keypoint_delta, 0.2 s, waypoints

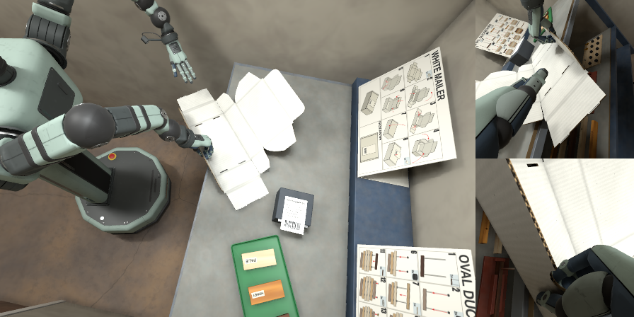R -80 888 381, 8 94 -33, 87 9 48, 0, tips 14 34 103, 19 45 105, 4 44 104, -10 41 102. L -191 852 728, 8 99 -10, -54 13 83, 23, tips 47 -87 62, 22 -120 81, 4 -126 89, -15 -122 81. Base. Camera 1744, 5 92 38, 100 -5 0

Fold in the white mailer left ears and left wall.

R516501493486499499489500494t503527484i498483491m500494497r501495498 L552506503504499492500498500t500500500i500500500m500497496r499501500 B500500500
